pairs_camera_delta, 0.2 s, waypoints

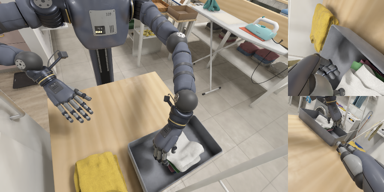R -273 41 552, 15 62 77, 75 43 -50, 30, tips 56 104 74, 26 144 97, 4 153 102, -17 145 97, -40 123 85. L 90 218 498, 29 85 45, 89 -41 19, 30, tips 15 -24 125, 21 -69 125, 4 -69 125, -12 -70 121, -27 -72 109. Base. Camera 1389, 12 -62 -77

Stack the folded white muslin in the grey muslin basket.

R: position x=+0 y=+0 z=+0 thumb thumb_x=+0 thumb_y=+0 thumb_z=+0 index index_x=+0 index_y=-1 index_z=+1 middle middle_x=+0 middle_y=+0 middle_z=+0 ring ring_x=-1 ring_y=+0 ring_z=+0 little little_x=+0 little_y=+0 little_z=+0 | L: position x=-3 y=-14 z=-17 rotation rx=-0.5 ry=-3.5 rz=-0.3 grip=+1 thumb thumb_x=+0 thumb_y=+1 thumb_z=+0 index index_x=+0 index_y=+0 index_z=+0 middle middle_x=+0 middle_y=-1 middle_z=+0 ring ring_x=+0 ring_y=+0 ring_z=+0 little little_x=+0 little_y=+0 little_z=+0 | base forward=+0 left=+0 turn_left=+0.0
